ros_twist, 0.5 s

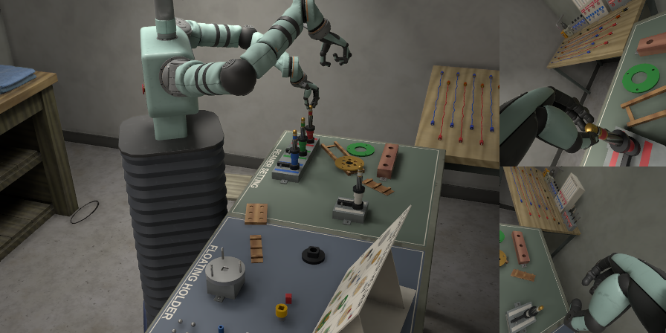R 457 -336 1391, 0 0 -100, 100 0 0, 14, tips 14 21 91, 14 58 92, 5 36 62. L 514 105 1082, 0 0 -100, -86 -51 0, 10, tips 12 -26 105, 20 -50 105, 6 -48 105. Base. Camera -51 -1846 1952, 14 86 -49, 98 -18 -3

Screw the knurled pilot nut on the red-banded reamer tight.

right_twist: {linear: {x: 0.000, y: 0.002, z: 0.001}, angular: {x: 0.00, y: 0.00, z: 0.00}}
right_gripper: {position: 0.014}
right_thumb: {thumb_x: 0.000, thumb_y: 0.000, thumb_z: 0.000}
right_index: {index_x: 0.000, index_y: 0.000, index_z: 0.000}
right_middle: {middle_x: 0.000, middle_y: 0.000, middle_z: 0.000}
left_twist: {linear: {x: -0.002, y: 0.003, z: -0.002}, angular: {x: -0.01, y: 0.03, z: -2.09}}
left_gripper: {position: 0.000}
left_thumb: {thumb_x: 0.003, thumb_y: -0.029, thumb_z: -0.009}
left_index: {index_x: -0.004, index_y: 0.021, index_z: -0.005}
left_middle: {middle_x: -0.002, middle_y: 0.007, middle_z: -0.004}
cmd_vel: {linear: {x: 0.000, y: 0.000}, angular: {z: 0.000}}
